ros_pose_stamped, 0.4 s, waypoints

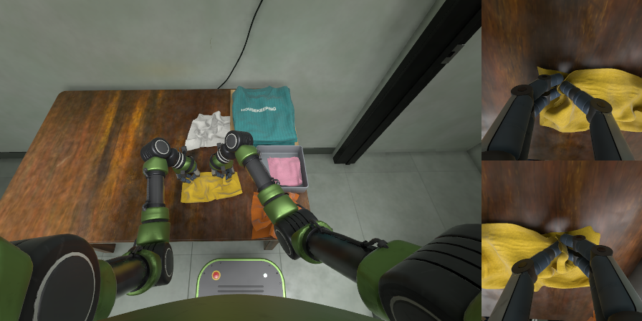R 508 72 20, 0 -1 -100, 24 -97 1, 0, tips 0 -6 147, 12 6 148, -12 6 148. L 495 212 19, 2 1 -100, 4 -100 -1, 0, tips 0 6 147, 12 -6 148, -12 -7 148. Base. Head 0 60. Camera 100 1 859, 50 0 -87, 0 -100 0
right_pose: {position: {x: 0.5076, y: 0.0719, z: 0.0200}, orientation: {x: 0.992, y: 0.123, z: -0.002, w: 0.006}}
right_gripper: {position: 0.0000}
right_thumb: {thumb_x: 0.0000, thumb_y: -0.0056, thumb_z: 0.1469}
right_index: {index_x: 0.0115, index_y: 0.0064, index_z: 0.1475}
right_middle: {middle_x: -0.0115, middle_y: 0.0065, middle_z: 0.1477}
left_pose: {position: {x: 0.4948, y: 0.2121, z: 0.0195}, orientation: {x: -1.000, y: -0.022, z: -0.010, w: 0.003}}
left_gripper: {position: 0.0000}
left_thumb: {thumb_x: 0.0000, thumb_y: 0.0061, thumb_z: 0.1471}
left_index: {index_x: 0.0115, index_y: -0.0064, index_z: 0.1477}
left_middle: {middle_x: -0.0115, middle_y: -0.0072, middle_z: 0.1484}
base: {forward: 0.0000, left: 0.0000, turn_left: 0.000}
head: {pan: -0.001, tilt: 1.049}

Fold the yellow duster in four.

right_pose: {position: {x: 0.5067, y: 0.0714, z: 0.0366}, orientation: {x: 0.995, y: 0.098, z: 0.015, w: -0.002}}
right_thumb: {thumb_x: 0.0000, thumb_y: 0.0091, thumb_z: 0.1400}
right_index: {index_x: 0.0115, index_y: -0.0046, index_z: 0.1426}
right_middle: {middle_x: -0.0115, middle_y: -0.0048, middle_z: 0.1428}
left_pose: {position: {x: 0.4952, y: 0.2135, z: 0.0360}, orientation: {x: -0.999, y: -0.033, z: -0.028, w: -0.002}}
left_thumb: {thumb_x: 0.0000, thumb_y: -0.0095, thumb_z: 0.1395}
left_index: {index_x: 0.0115, index_y: 0.0043, index_z: 0.1432}
left_middle: {middle_x: -0.0115, middle_y: 0.0053, middle_z: 0.1427}
base: {forward: 0.0000, left: -0.0002, turn_left: 0.000}
head: {pan: 0.002, tilt: 1.049}
